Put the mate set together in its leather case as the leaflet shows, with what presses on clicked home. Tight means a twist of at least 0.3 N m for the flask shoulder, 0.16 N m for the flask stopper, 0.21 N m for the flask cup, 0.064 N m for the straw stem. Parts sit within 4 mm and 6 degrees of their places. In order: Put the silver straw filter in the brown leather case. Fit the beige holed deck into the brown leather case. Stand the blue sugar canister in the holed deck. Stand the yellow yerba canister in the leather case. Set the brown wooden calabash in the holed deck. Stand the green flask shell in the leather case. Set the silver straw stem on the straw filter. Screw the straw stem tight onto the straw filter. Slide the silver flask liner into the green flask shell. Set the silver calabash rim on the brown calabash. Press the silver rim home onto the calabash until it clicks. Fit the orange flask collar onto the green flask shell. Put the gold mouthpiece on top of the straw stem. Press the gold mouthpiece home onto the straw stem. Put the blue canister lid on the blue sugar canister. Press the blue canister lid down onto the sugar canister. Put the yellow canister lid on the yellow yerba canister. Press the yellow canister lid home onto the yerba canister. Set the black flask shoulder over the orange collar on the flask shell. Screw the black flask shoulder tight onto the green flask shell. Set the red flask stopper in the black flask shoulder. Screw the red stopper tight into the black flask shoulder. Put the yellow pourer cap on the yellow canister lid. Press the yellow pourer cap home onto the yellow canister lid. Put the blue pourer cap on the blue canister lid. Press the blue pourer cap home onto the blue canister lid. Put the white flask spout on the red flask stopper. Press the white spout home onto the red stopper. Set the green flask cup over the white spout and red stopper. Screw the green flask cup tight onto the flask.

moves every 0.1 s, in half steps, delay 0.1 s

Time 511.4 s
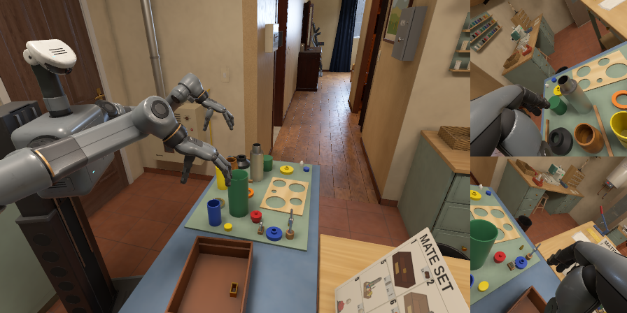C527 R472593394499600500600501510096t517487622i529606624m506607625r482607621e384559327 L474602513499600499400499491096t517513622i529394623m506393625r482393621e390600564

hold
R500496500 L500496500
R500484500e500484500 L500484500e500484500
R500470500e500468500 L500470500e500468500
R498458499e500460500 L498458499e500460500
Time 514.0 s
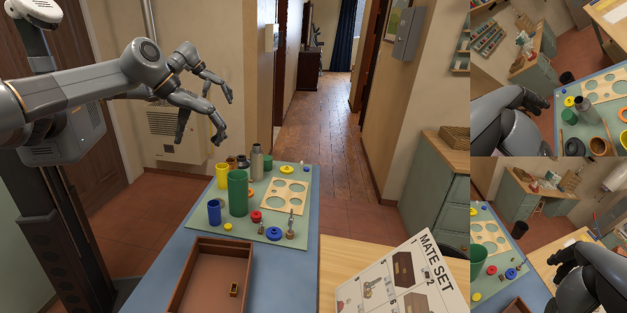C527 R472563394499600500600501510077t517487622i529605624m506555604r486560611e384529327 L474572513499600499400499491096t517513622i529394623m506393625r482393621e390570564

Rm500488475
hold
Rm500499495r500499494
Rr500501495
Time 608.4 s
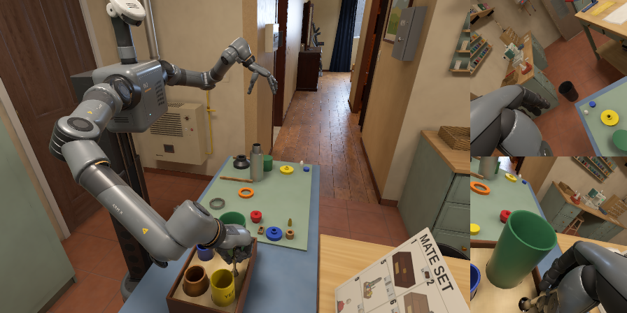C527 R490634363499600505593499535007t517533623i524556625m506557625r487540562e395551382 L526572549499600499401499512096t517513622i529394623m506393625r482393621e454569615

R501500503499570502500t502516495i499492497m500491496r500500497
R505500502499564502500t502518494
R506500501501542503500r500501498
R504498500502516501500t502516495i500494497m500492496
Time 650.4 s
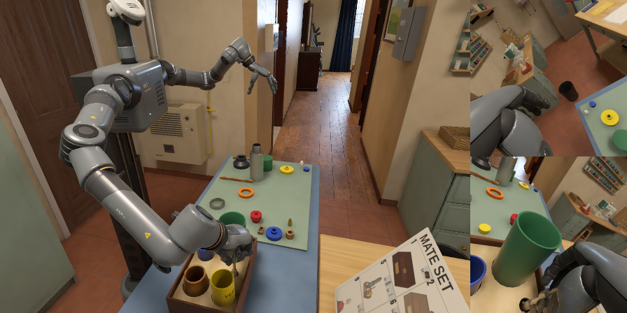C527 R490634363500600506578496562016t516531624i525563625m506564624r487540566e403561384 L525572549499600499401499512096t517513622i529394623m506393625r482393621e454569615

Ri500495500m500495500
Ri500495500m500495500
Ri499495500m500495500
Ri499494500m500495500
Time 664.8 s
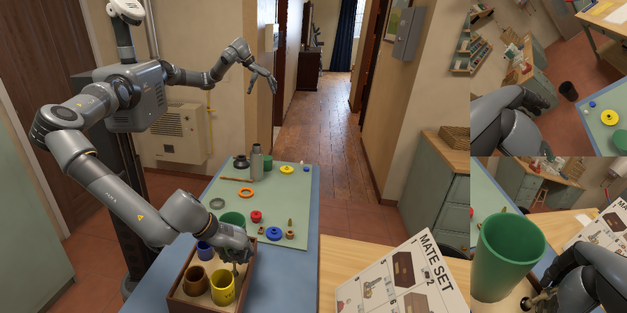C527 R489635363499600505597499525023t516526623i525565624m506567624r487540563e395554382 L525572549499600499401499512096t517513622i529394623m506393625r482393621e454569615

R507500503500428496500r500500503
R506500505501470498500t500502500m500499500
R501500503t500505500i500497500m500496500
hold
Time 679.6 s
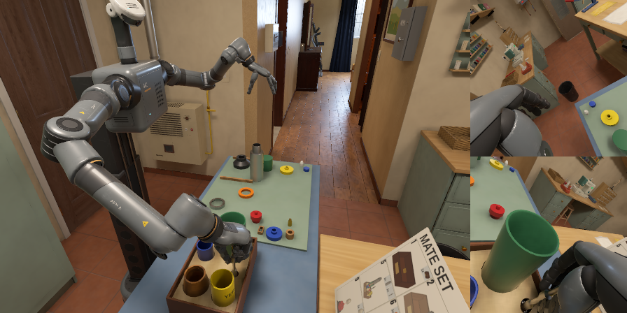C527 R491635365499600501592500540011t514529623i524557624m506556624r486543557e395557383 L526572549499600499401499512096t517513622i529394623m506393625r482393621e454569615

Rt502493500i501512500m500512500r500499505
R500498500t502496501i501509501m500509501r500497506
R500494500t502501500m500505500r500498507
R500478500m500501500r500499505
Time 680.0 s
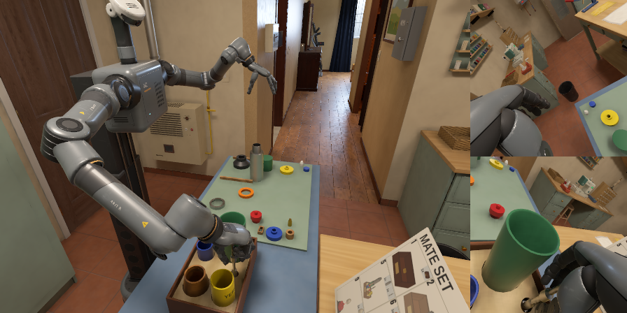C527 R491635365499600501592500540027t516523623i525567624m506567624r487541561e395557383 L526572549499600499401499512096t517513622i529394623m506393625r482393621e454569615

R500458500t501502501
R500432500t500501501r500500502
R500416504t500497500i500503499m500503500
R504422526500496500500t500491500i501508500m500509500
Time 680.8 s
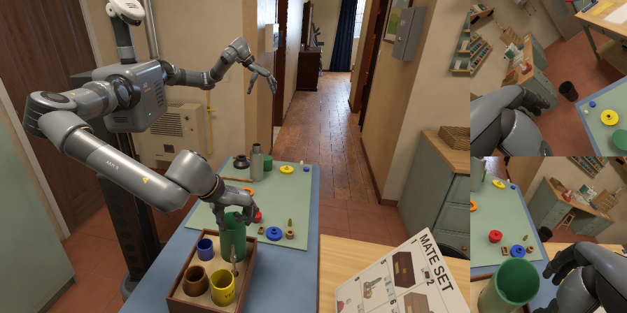C527 R493612378499600501588500547050t517514624i527580625m506580625r487540567e393540383 L526572549499600499401499512096t517513622i529394623m506393625r482393621e454569615

R521488619500476500500
R522490622500476500500
R522490622502478501500
R523490623502478501500
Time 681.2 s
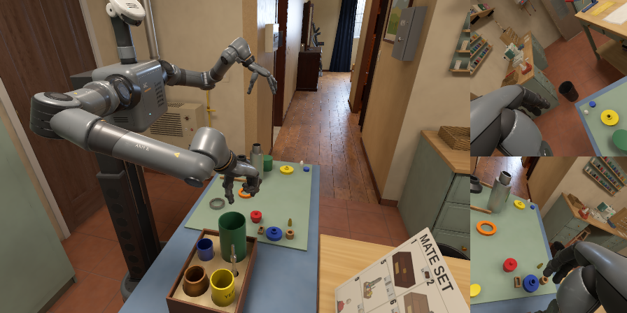C527 R498609405499600500578501562052t517512624i527581625m506581624r487540567e398544383 L526572549499600499401499512096t517513622i529394623m506393625r482393621e454569615

R523490623501478498500
R523490623501476498500
R521490624502476501500
R521488624502478501500
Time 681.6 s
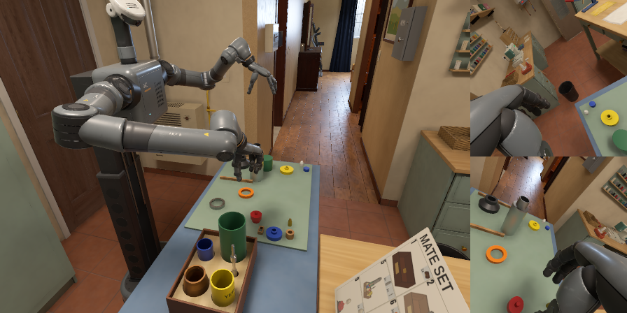C527 R503607432499600500566501575052t517512624i527581625m506581624r487540567e410551384 L526572549499600500401499512096t517513622i529394623m506393625r482393621e454569615

R522490622500478500500
R522490622501478498500
R523490623501478498500
R522490622500478500500
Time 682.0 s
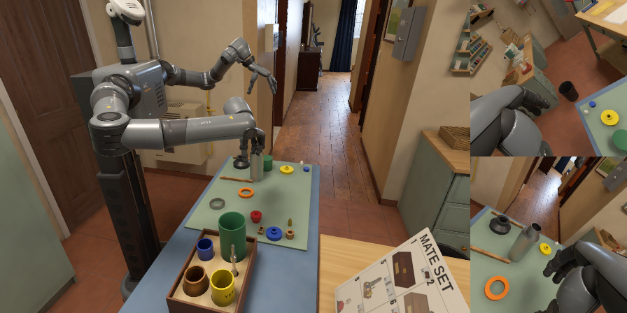C527 R507605456499600500554500584052t517512624i527581625m506581624r487540567e423556389 L526572549499600500401499512096t517513622i529394623m506393625r482393621e454569615

R522490622500478500500
R521492619501478498500
R519496614503478499500
R516506600503480499500
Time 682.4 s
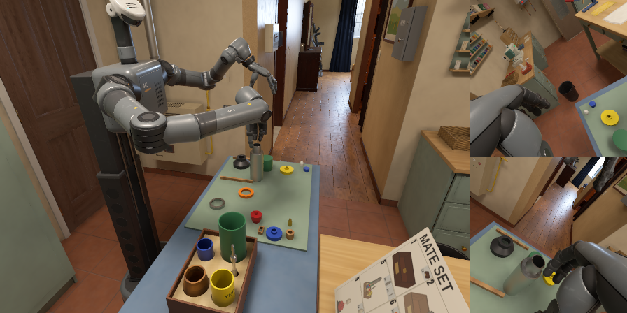C527 R513603486499600500537500593052t517512624i527581625m506581624r487540567e445561405 L526572549499600500401499512096t517513622i529394623m506393625r482393621e454569615

R514518581500484500500
R510526551500490500500
R504528524
R501518507
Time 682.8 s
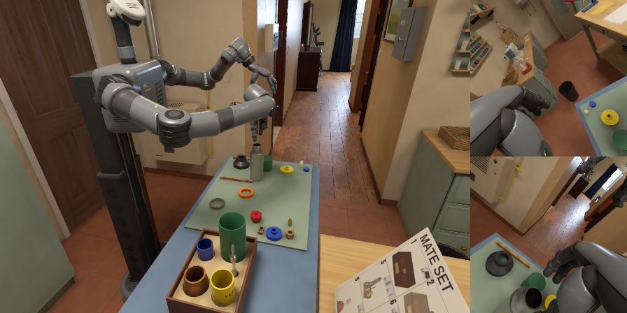C527 R516608501499600500527501596052t517512624i527581625m506581624r487540567e453564415 L526572549499600499401499512096t517513622i529394623m506393625r482393621e454569615

R498506499
hold
hold
R499518502503502497500
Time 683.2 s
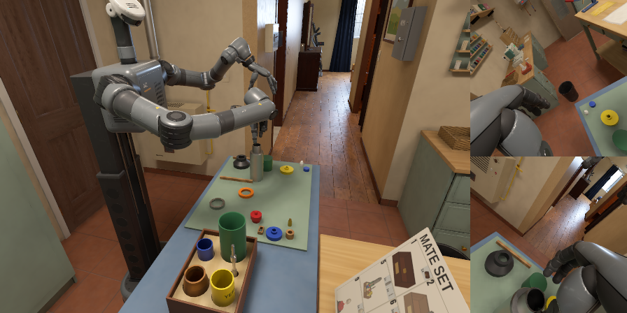C527 R516609501499600500527500596052t517512624i527581625m506581624r487540567e452565415 L526572549499600499401499512096t517513622i529394623m506393625r482393621e454569615

R499536502507502494500
R500536500
R501528498t500504500i500497500m500497500
R500520500t500506500i500495500m500495500
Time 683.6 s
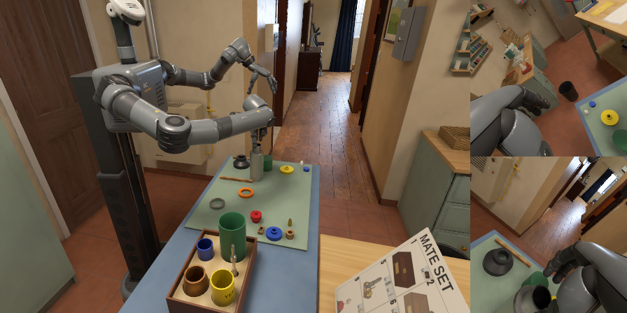C527 R516616502501600503528496596052t517512624i527581625m506581624r487540567e450569414 L526572549499600499401499512096t517513622i529394623m506393625r482393621e454569615

R499514502i500495500m500495500
Rt500505500i500495500m500495500
Rt500504500i499495500m500495500
Rt500504500i499494500m500495500
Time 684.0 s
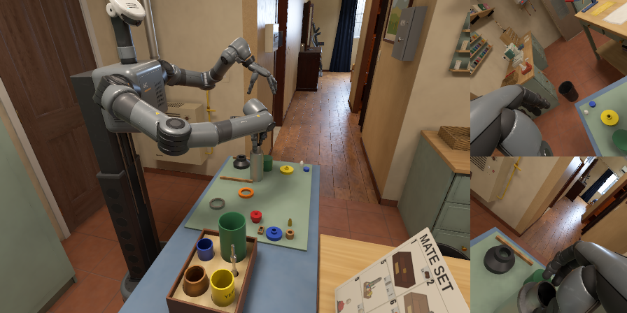C527 R516618502501600503528496596039t517519624i526574625m506575624r487540567e450570415 L526572549499600499401499512096t517513622i529394623m506393625r482393621e454569615

Rt500504500i499494500m500495500
Rt500500499i500499500m500495500
R500500500t500502500i500498500m500499500
Rt501513497i500494498m500496498r500500499
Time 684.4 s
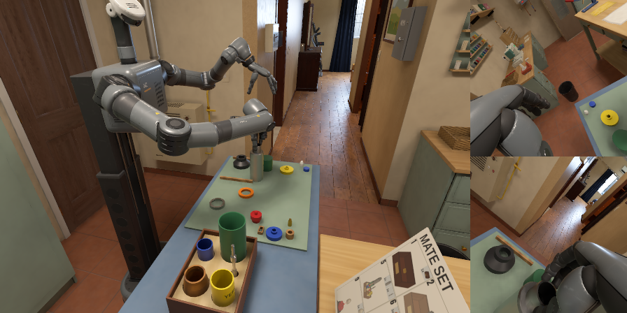C527 R516618502501600503528496596035t516519624i526570625m506570625r487540567e450570415 L526572549499600499401499512096t517513622i529394623m506393625r482393621e454569615

Rt502523495i499490497m500493497r500500497
Ri499490497m500492497
Rt502521495i499489497m500491497r500500497
R498496499r500500497
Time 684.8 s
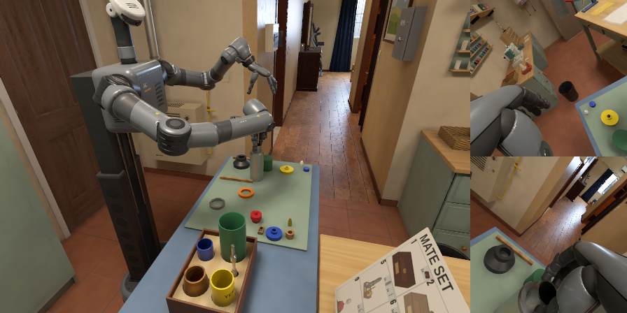C527 R516618502501600503528496596031t516522623i526570624m506570624r487540564e450570415 L526572549499600499401499512096t517513622i529394623m506393625r482393621e454569615

R499480497r500500497
R498462490i499489498r500500497
R492448464501502498500t503522495r500500497
R486440434501504498500t503523494i499488497m500490497
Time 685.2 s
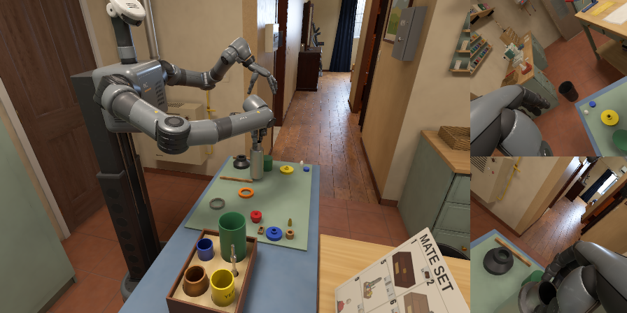C527 R515612498502600503528496596031t516522623i526570625m506570624r487540560e449567411 L526572549499600499401499512096t517513622i529394623m506393625r482393621e454569615

R479442411500504500500t504526493i499486496m500488496r500501498
R476450399499504502500t504528491i499484495m500487495
R475454390499504502500r500501499
R474456387500504500500i499485496r500501499
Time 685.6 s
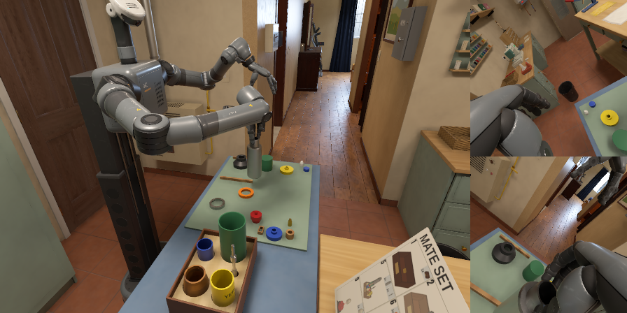C527 R510600476502600503532496595031t516522623i526569625m506569624r487541558e437560398 L526572549499600499401499512096t517513622i529394623m506393625r482393621e454569615

R474458387500504500500r500501499
R475458385499506502500
R473458385
R473458385499504502500
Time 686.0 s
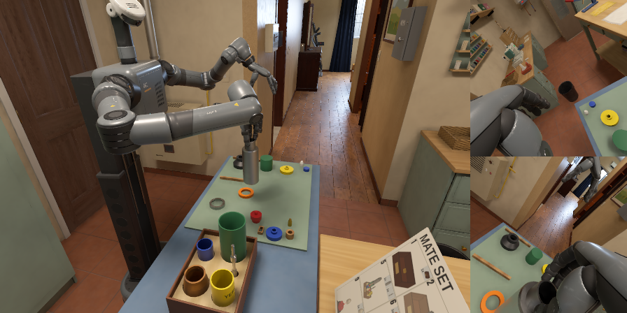C527 R504591451503600503535496594031t516522623i526569625m506569624r487542557e421553388 L526572549499600499401499512096t517513622i529394623m506393625r482393621e454569615

R476458384502506501500
R476456384500506500500
R475456385499504502500
R475458385499504502500
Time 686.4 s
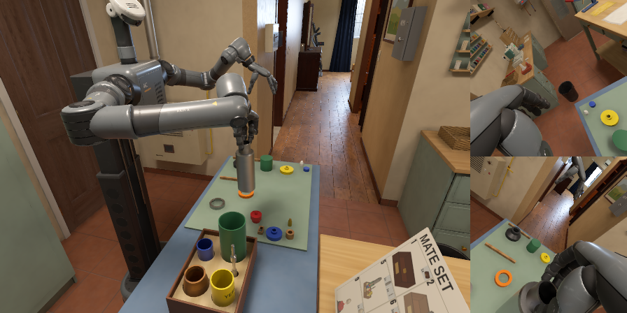C527 R499581426503600503538496592031t516522623i526569625m506569624r487542557e408545384 L526572549499600499401499512096t517513622i529394623m506393625r482393621e454569615

R476458384499506502500
R475458385
R476462388500504500500
R478468393500506500500
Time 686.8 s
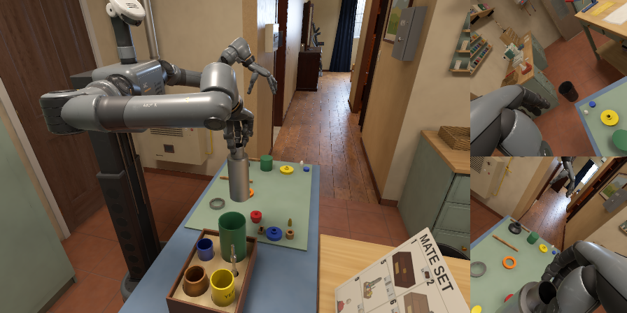C527 R493573401503600504542496591031t516522623i526569625m506570624r487542557e401539383 L526572549499600499401499512096t517513622i529394623m506393625r482393621e454569615

R479482407
R483496422499504502500
R490512449
R496522476
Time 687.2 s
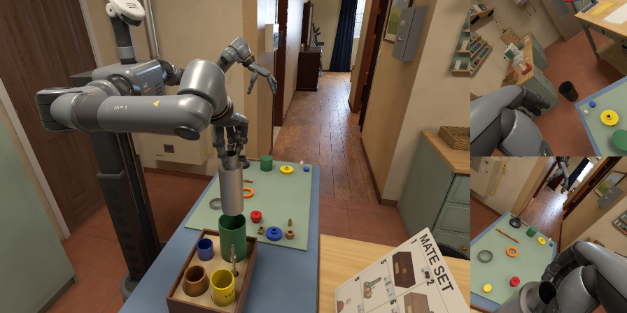C527 R490571384502600504544495590031t516522623i526569625m506569624r487542557e400538383 L526572549499600499401499512096t517513622i529394623m506393625r482393621e454569615

R497516492
hold
hold
hold
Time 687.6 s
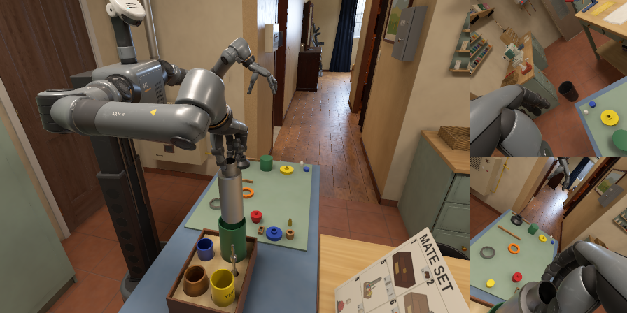C527 R489574383502600504544496590031t516522623i526569625m506569624r487542557e400539383 L526572549499600499401499512096t517513622i529394623m506393625r482393621e454569615

hold
R501498503499500502500
R501498503500500504500
hold
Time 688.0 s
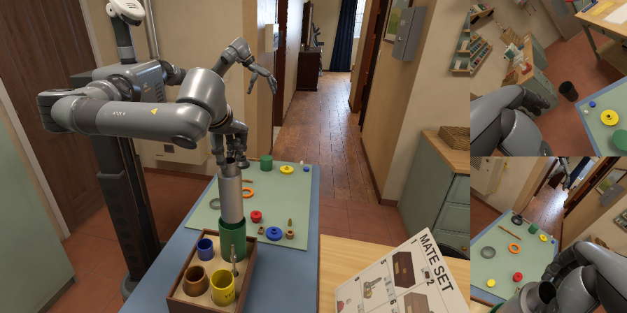C527 R490573383500600503544497590031t516522623i526569625m506569624r487542557e401539383 L526572549499600499401499512096t517513622i529394623m506393625r482393621e454569615

hold
hold
R500508500
R502524501
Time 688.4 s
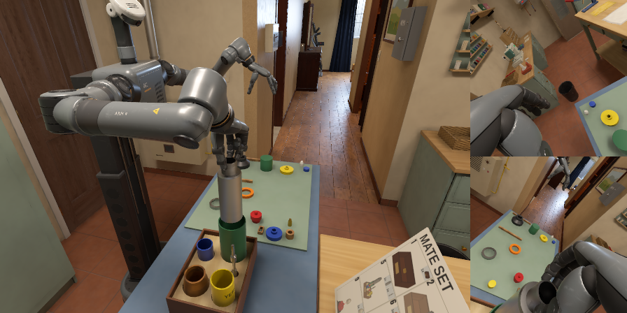C527 R490574383500600504544497590031t516522623i526569625m506569624r487542557e401540383 L526572549499600499401499512096t517513622i529394623m506393625r482393621e454569615

R502550501
R500570500
R498580499
R500582500
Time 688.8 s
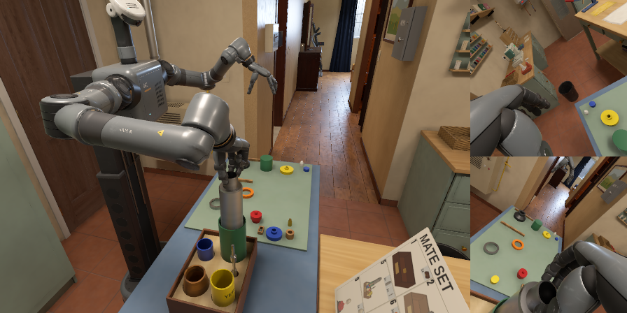C527 R490589383500600504544497590031t516522623i526569625m506569624r487542557e400543383 L526572549499600499401499512096t517513622i529394623m506393625r482393621e454569615

R500582500
R500582500
R499582502
R499574502
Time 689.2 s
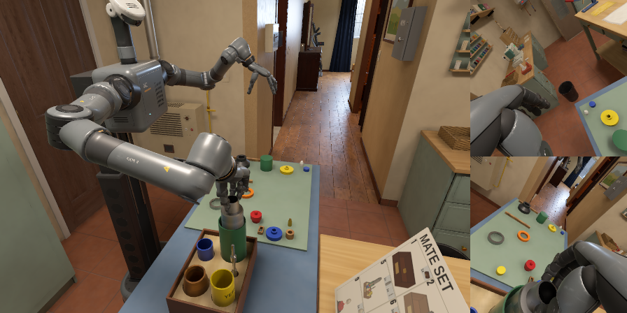C527 R490607383500600504544496590031t516522623i526569625m506569624r487542557e401551383 L526572549499600499401499512096t517513622i529394623m506393625r482393621e454569615

R500544500
hold
R497498501
hold
